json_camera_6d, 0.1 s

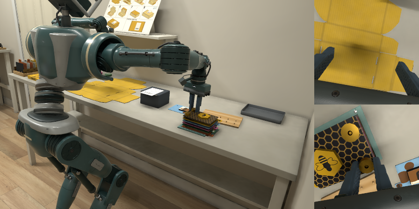R 167 18 1051, -6 93 35, -70 -29 65, 24. L -273 -281 1396, 18 77 62, 81 24 -53, 110. Base. Camera 1251, 5 -93 -35
{"right": {"position": [0.167, 0.018, 1.051], "rotation": [-0.713, 0.205, -0.671, -0.699, -0.292, 0.653], "gripper": 0.024}, "left": {"position": [-0.273, -0.281, 1.396], "rotation": [0.555, -0.596, 0.580, 0.813, 0.241, -0.530], "gripper": 0.110}, "base": [0.000, 0.000, 0.000]}

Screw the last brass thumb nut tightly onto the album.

{"right": {"position": [0.167, 0.018, 1.051], "rotation": [-0.955, 0.049, -0.293, -0.291, -0.350, 0.890], "gripper": 0.018}, "left": {"position": [-0.273, -0.281, 1.397], "rotation": [0.554, -0.596, 0.581, 0.813, 0.240, -0.530], "gripper": 0.110}, "base": [0.000, 0.000, 0.000]}
